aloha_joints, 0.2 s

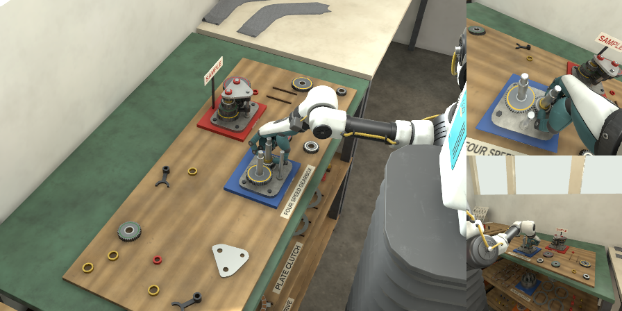R joints -10 20 110 18 -58 32, 414 -297 52, 8 29 -95, 95 -32 -2, 18, tips 17 23 107, 17 68 108, 6 44 65, -10 43 58, -22 41 52. Torso joints 400. Camera 298 713 1074, 14 -70 -70, -98 -21 1
[-0.175, 0.353, 1.913, 0.308, -1.020, 0.561, 0.19, 0.017, 0.023, 0.107, 0.017, 0.068, 0.108, 0.006, 0.044, 0.065, -0.010, 0.043, 0.058, -0.022, 0.041, 0.052, 0.400]

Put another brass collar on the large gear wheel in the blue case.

[-0.175, 0.353, 1.913, 0.308, -1.020, 0.561, 0.21, 0.016, 0.023, 0.107, 0.017, 0.071, 0.107, 0.006, 0.043, 0.072, -0.010, 0.043, 0.062, -0.021, 0.038, 0.055, 0.400]
